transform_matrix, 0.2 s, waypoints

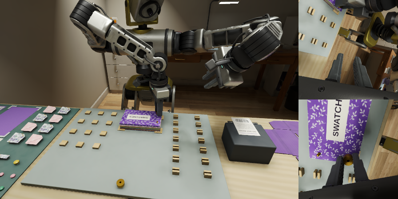R 308 112 52, 0 0 -100, -91 -41 0, 20. L 336 283 207, -58 -39 -72, -71 -19 68, 22. Base. Camera 896 184 445, -85 -16 -49, -17 98 -2
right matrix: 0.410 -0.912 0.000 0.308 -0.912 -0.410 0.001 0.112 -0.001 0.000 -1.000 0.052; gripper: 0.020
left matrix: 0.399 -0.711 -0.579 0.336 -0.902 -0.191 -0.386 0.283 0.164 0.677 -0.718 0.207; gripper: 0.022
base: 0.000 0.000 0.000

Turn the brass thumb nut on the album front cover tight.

right matrix: 0.378 -0.926 -0.001 0.308 -0.926 -0.378 0.001 0.112 -0.001 0.000 -1.000 0.052; gripper: 0.009
left matrix: 0.399 -0.711 -0.579 0.336 -0.902 -0.191 -0.386 0.283 0.163 0.677 -0.718 0.207
